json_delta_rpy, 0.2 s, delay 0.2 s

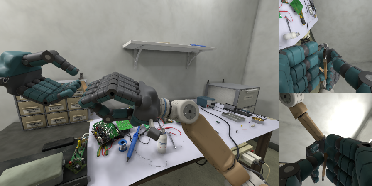R 514 -32 324, 19 96 21, -31 -14 94, 2, tips 0 -15 181, 43 12 183, 14 12 183, -14 12 183, -43 12 183. L 624 37 365, -19 -96 -18, -27 -13 96, 30, tips 0 30 180, 43 -26 183, 14 -26 183, -14 -26 183, -43 -26 183. Head -22 13. Camera 201 -35 406, 90 -36 -23, -37 -93 0

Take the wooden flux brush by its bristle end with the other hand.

{"right": {"position": {"x": -0.2, "y": -0.5, "z": 0.1}, "grip": 0.00}, "left": {"position": {"x": 1.5, "y": -4.8, "z": -0.3}}}
